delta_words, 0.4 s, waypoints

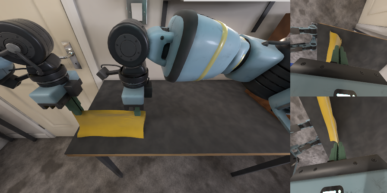R -25 259 204, 1 100 0, 1 0 100, 2. L -226 259 207, 1 100 -1, -1 1 100, 2. Base. Head 0 43. Camera 362, 0 68 73, 100 0 0

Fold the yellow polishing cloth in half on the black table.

R down 13 away 33 tipaway 0 close 1 L down 13 away 33 tipaway 1 close 1 B500500500 E499495
